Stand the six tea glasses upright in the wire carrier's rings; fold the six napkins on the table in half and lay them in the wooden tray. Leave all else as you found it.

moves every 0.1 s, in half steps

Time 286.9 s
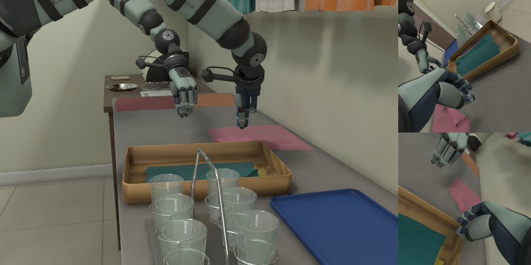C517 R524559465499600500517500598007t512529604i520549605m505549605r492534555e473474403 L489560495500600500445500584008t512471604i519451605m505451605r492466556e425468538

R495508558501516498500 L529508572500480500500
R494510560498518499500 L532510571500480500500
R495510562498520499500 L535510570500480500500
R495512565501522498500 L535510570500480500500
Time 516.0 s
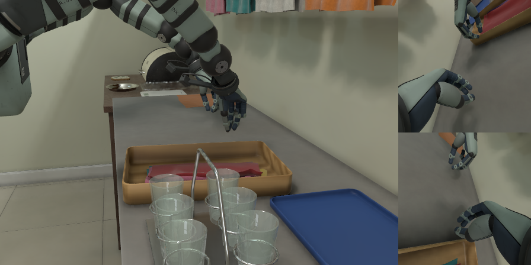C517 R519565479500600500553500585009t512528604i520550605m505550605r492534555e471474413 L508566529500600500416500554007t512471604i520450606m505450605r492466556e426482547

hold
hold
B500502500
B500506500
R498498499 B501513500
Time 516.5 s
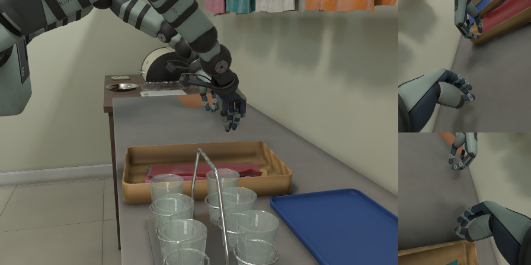C517 R518566480500600500553500585009t512528604i520550605m505550605r492534555e471474414 L508565530500600500416500554007t512471604i520450606m505450605r492466556e426482548

B502520500
B502527499
B503534499
B503540500
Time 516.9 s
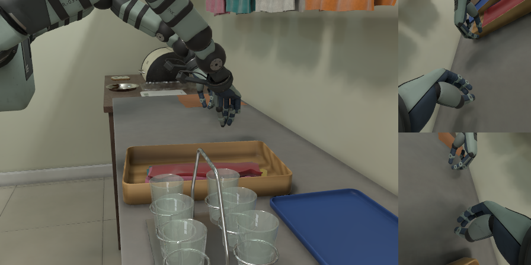C517 R516565492500600500553500585009t512528604i520550605m505550605r492534555e468474425 L505565542500600500416500554007t512471604i520450606m505450605r492466556e424482559

B504546500
B504550499
B504555499
B504559499
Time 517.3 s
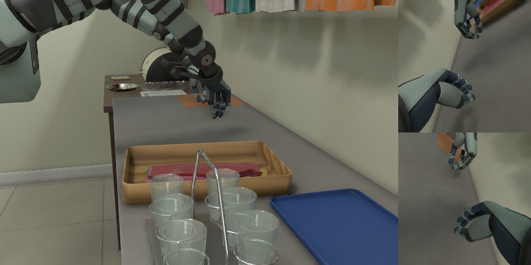C517 R511566514500600500553500585009t512528604i520550605m505550605r492534555e463474445 L500566564500600500416500554007t512471604i520450606m505450605r492466556e419482579

B505562499
B505565499
B505567499
B506568499
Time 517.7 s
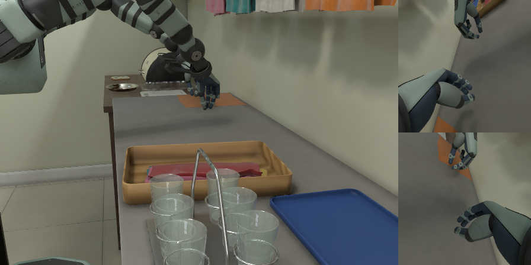C517 R504565541500600500554500584009t512528604i520550605m505550605r492534555e457474472 L494566591500600500416500555007t512471604i520450606m505450605r492466556e413482606

B506569499
B505569499
B505568499
B505566499
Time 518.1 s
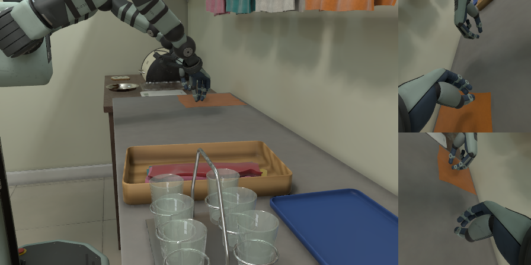C517 R498565570500600499554500584009t512528604i520550605m505550605r492534555e450474501 L488566620500600500416500555007t512471604i520450606m505450605r492466556e407482635

B505563499
B505560499
B505556500
B504552500
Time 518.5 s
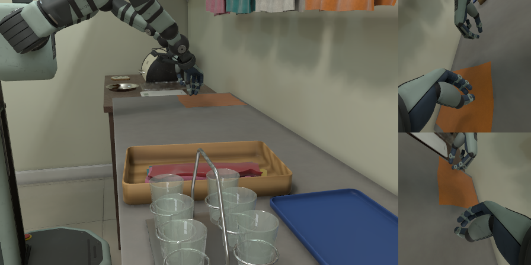C517 R493565595500600499554500584009t512528604i520550605m505550605r492534555e445474527 L483566645500600499416500555007t512471604i520450606m505450605r492466556e402482661

B504548499
B503542499
B503536499
B502530500
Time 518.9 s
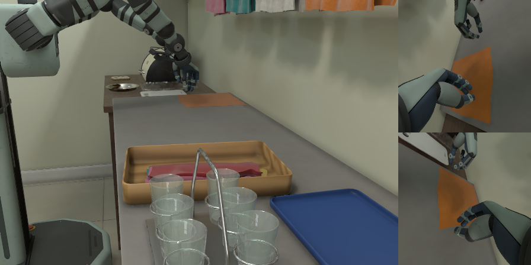C517 R489565612500600499554500584009t512528604i520550605m505550605r492534555e441474544 L479566662500600499417500555007t512471604i520450606m505450605r492466556e398482679

B502523500
B501516500
B501509500
hold
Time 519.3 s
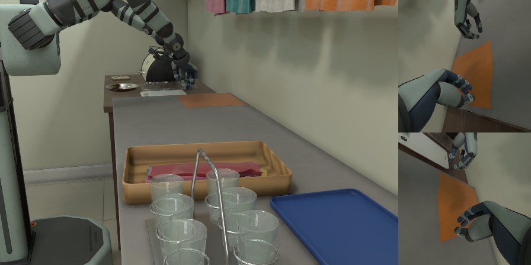C517 R487565618500600499554500584009t512528604i520550605m505550605r492534555e439474552 L478566668500600499417500555007t512471604i520450606m505450605r492466556e396482686

hold
R502504497 L499504497
R504512498 L500512500
R505520499 L501520505
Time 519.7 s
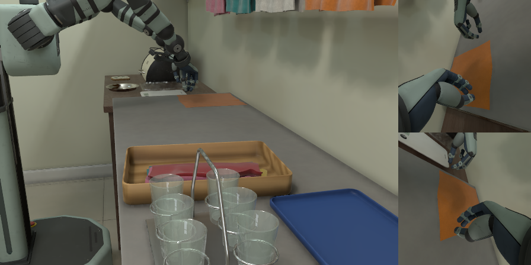C517 R488567617500600500554500584009t512528604i520550605m505550605r492534555e439475552 L478567667500600500417500555007t512471604i520450606m505450605r492466556e397483686

R510526499 L504526505
R511536497 L503536502
R509542496 L503542499
R504538498 L500538500500498500500
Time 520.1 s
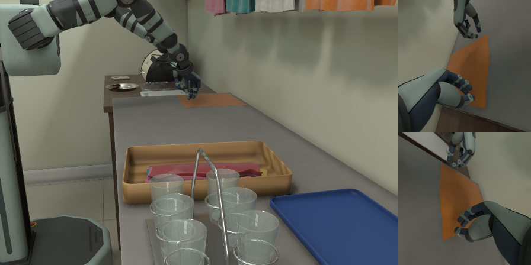C517 R491574617500600499554501584009t512528604i520550605m505550605r492534555e442481554 L479574668500600500417500555007t512471604i520450606m505450605r492466556e399488686

R501530498 L500532500
R498522499 L498524499
R498516499 L497516498
L498506499
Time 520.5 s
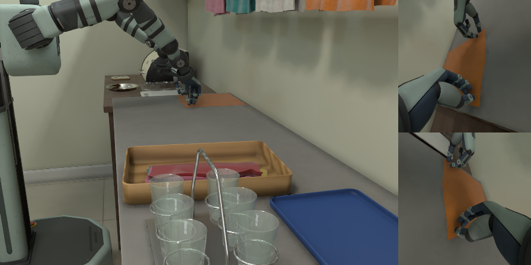C517 R491580617500600500554500584009t512528604i520550605m505550605r492534555e443485555 L479580668500600500416500555007t512471604i520450606m505450605r492466556e401492686

hold
hold
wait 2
R497500498
R497502498 L498500499
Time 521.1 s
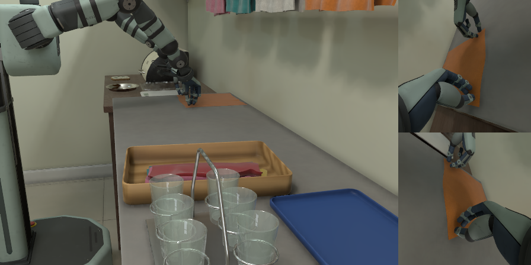C517 R491580617500600500554500584009t512528604i520550605m505550605r492534555e443485555 L479581668500600500416500555007t512471604i520450606m505450605r492466556e401492686

R499502497 L498504499
R499502497 L497504498
R498504499 L497504498
R498504499 L498504499
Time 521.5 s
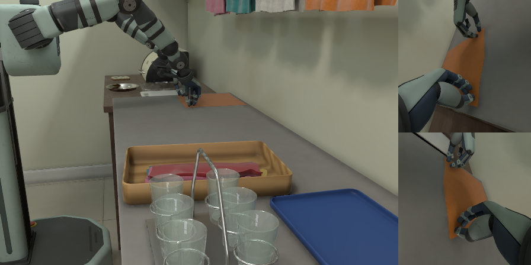C517 R491581617500600500554500584009t512528604i520550605m505550605r492534555e443486555 L479582668500600500416500555007t512471604i520450606m505450605r492466556e401493686

R498502499 L498504499
R498504499 L498504499
Rt501505499i500498500m500498499r500500499 Lt500501500
R498506499t501510497i499496499m500496498r500500497
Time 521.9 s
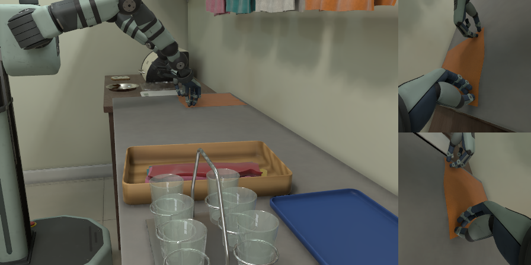C517 R491582617500600500554500584006t512530604i520549605m505549605r492534555e444486555 L479582668500600500416500555007t513471604i520450605m505450605r492466556e401493685

Rt502512496i499495498m500495498
Rt501507498
Rt500501500i500498499m500499500r500500498
R496504495500500500500t500498501i500499500r500500498 L497504498
Rt500497501i500500501m500501501r500500498
